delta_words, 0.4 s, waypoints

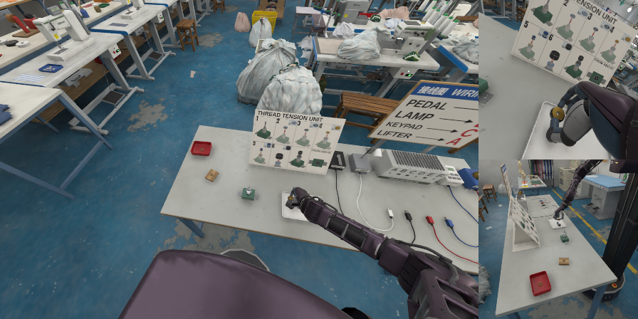R 229 709 271, -25 97 8, 33 1 94, 11, tips 14 23 91, 15 55 92, 5 36 54, -8 33 49, -18 33 44. Base. Camera 781, 0 82 57, 100 0 0

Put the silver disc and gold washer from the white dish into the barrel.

R left 94 up 27 away 24 tipaway 1 ccw 17 tipleft 2 close 11t500504498i501494498m500501499r500501499l500501499 B500500500
